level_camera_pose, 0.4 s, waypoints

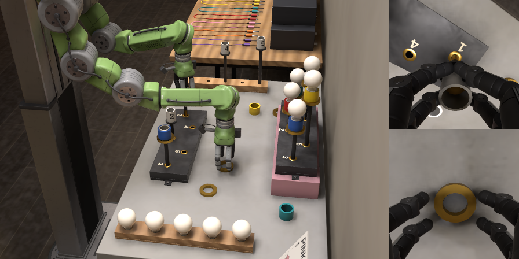R 63 1090 1427, 0 100 0, 18 0 98, 56, tips 18 -36 146, 18 36 146, -18 36 146, -18 -35 146. L -76 988 1720, 0 100 0, -33 0 94, 0, tips 20 7 144, 18 -8 144, -18 -11 145, -18 13 146. Base. Camera 1121, -2 56 83, 100 4 0
R516772607500600500518500598056t500500500i500500500m500500500r500500500 L481747680500600500467500594000t500500500i500500500m500500500r500500500 B500500500

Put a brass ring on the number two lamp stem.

Ri500501500m500501500r500499500 L481748680500600500467500594000t499490495i500519490m500521489r500476489
